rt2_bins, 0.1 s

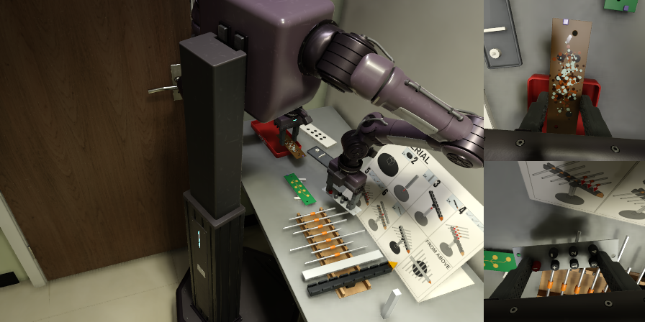R 226 -203 90, 0 0 -100, -4 -100 0, 85. L 314 119 61, 0 0 -100, -97 23 0, 41. Base. Camera -591 -681 1025, 48 56 -67, 78 -63 3

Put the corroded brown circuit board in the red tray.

0 128 128 128 128 128 128 65 129 132 128 128 128 128 169 128 128 128
